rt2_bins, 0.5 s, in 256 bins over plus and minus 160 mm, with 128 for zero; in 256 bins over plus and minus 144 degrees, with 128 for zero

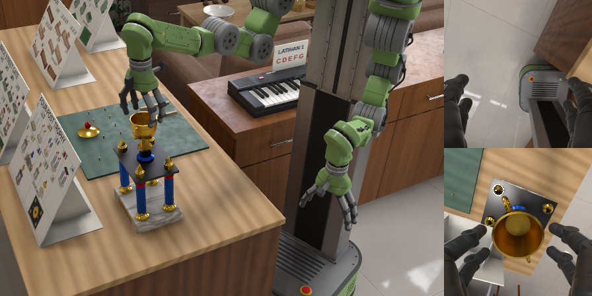R 601 -260 1111, 0 0 -100, 2 100 0, 82, tips 18 -49 146, 18 49 146, -18 49 147, -18 -49 147. L 384 252 901, 0 0 -100, 0 -100 0, 126, tips 18 74 147, 18 -74 147, -18 -74 147, -18 74 147. Base. Camera 1532 731 1956, -65 -49 -58, -63 78 4

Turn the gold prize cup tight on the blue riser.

0 128 128 128 128 128 183 89 128 128 128 128 128 128 128 128 128 128 128 128 128 128 128 128 128 128 0 128 128 128 128 128 128 128 128 128 128 128 128 128 128 128
